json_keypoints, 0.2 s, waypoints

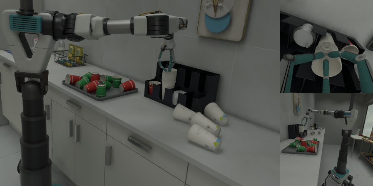R 358 -690 1124, 26 -12 -96, 79 59 15, 11, tips 0 -12 198, 11 5 198, -10 5 199. Base. Camera -1255 -539 1486, 95 0 -31, 3 -100 8
{"arm": {"points": [326.0, -675.7, 1239.3, 345.1, -698.8, 1122.0, 369.9, -680.3, 1126.6], "thumb": [0.0, -12.2, 198.4], "index": [11.4, 5.3, 198.4], "middle": [-10.3, 4.9, 198.6]}, "base": [0.0, 0.0, 0.000]}

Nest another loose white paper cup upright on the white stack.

{"arm": {"points": [325.1, -675.6, 1240.0, 342.7, -699.9, 1122.4, 370.5, -679.2, 1127.6], "thumb": [0.0, -13.6, 199.6], "index": [12.7, 6.8, 199.4], "middle": [-12.4, 7.1, 199.8]}, "base": [0.0, -0.1, 0.000]}
